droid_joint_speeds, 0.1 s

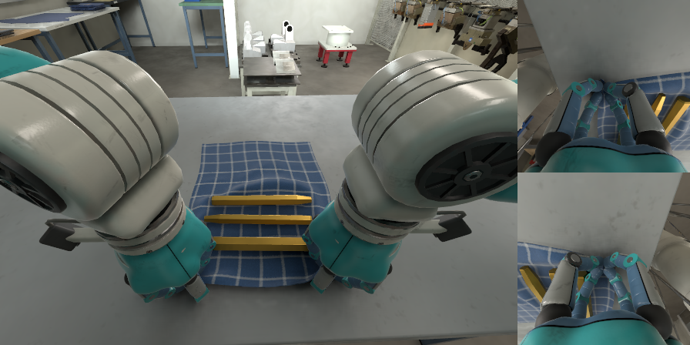R joints 45 27 -75 117 -131 95 132, 265 -75 890, 0 1 -100, -78 62 1, 3, tips 0 -9 119, 7 0 118, 0 7 118, -9 0 118. L joints 52 34 -86 126 -128 88 155, 236 108 892, -1 0 -100, 62 78 0, 7, tips 0 9 123, 11 0 123, 0 -12 123, -11 0 123. Torso joints 571. Base. Head 6 45. Camera 156 9 1168, 70 7 -71, 10 -99 0

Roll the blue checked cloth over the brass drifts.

[0.07, 0.01, 0.09, 0.05, 0.11, 0.09, 0.01, 1.00, 0.000, 0.000, 0.000, 0.000, 0.000, 0.000, 0.000, 0.000, 0.000, 0.000, 0.000, 0.000, 0.06, 0.06, 0.08, 0.09, 0.10, 0.06, 0.01, 1.00, 0.000, -0.022, 0.002, -0.024, 0.000, 0.002, 0.000, 0.009, 0.002, 0.000, 0.000, 0.000, 0.000, 0.000, 0.000, 0.00, 0.00, 0.00]
